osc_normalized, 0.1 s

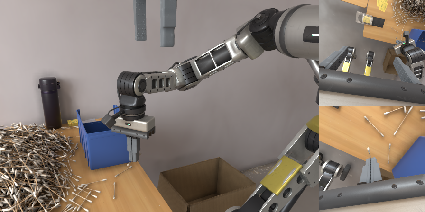R 443 -266 78, 0 0 -100, 65 -76 0, 1. L 466 -65 419, 0 0 -100, 0 -100 0, 110. Camera 644 377 453, -37 -87 -32, -92 40 0

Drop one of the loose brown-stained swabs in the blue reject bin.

[0.007, -0.030, 0.081, 0.000, 0.000, -0.014, 1.00, 0.000, 0.000, 0.000, 0.000, 0.000, 0.000, -1.00]
